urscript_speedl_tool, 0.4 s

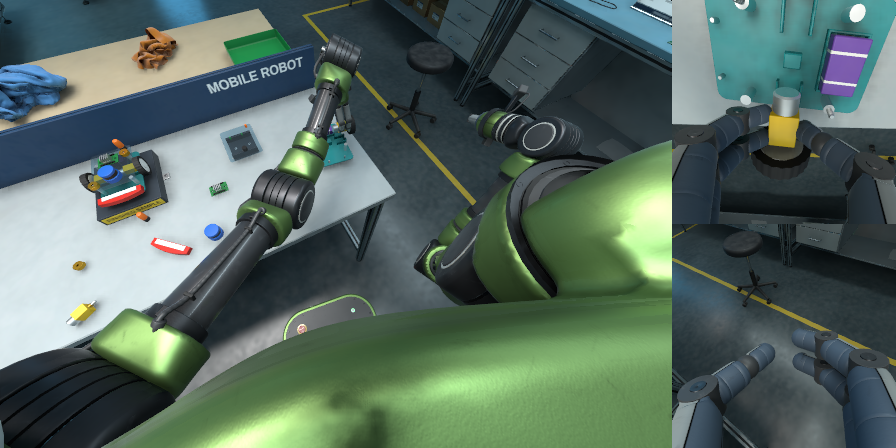R 418 443 520, 35 57 74, 90 0 -44, 14, tips 0 -16 146, 12 15 147, -12 14 147. L 16 521 613, 13 99 -1, -35 5 93, 18, tips 0 17 144, 12 -18 147, -12 -18 146. Base. Camera 1474, 0 90 43, 100 0 0

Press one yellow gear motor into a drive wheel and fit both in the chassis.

speedl(in_tool([0.000, 0.000, 0.000, 0.00, 0.00, 0.00]), a=5) # right
rq_move(228) # right
set_thumb([0.000, 0.000, 0.000]) # right
set_index([0.000, 0.000, 0.000]) # right
set_middle([0.000, 0.000, 0.000]) # right
speedl(in_tool([0.002, 0.000, 0.031, 0.00, 0.00, 0.00]), a=5) # left
rq_move(249) # left
set_thumb([0.000, 0.000, 0.000]) # left
set_index([0.000, 0.000, 0.000]) # left
set_middle([0.000, 0.000, 0.000]) # left
set_base([0.000, 0.000, 0.000])
